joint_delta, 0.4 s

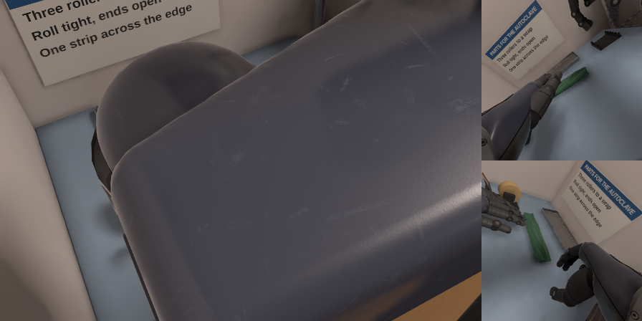R joints 6 -5 5 117 34 -81 -47, 397 -152 992, 10 9 -99, 76 63 14, 40, tips 15 19 125, 23 74 126, 7 74 125, -10 40 66, -22 39 59. L joints 14 -44 -41 106 -76 -29 60, 299 27 908, 31 -1 -95, -95 1 -31, 29, tips 56 -104 74, 27 -143 96, 4 -153 102, -18 -145 97, -40 -123 85. Torso joints 729. Base. Camera -124 266 1643, 57 -25 -78, -44 -90 -3

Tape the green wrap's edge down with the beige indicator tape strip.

R460501466512488486431486t500507500i500493500m500495500r500500500l500500500 L493512536471572507458499t500500501i500500500m500500500r500500500l500500499 B500500500
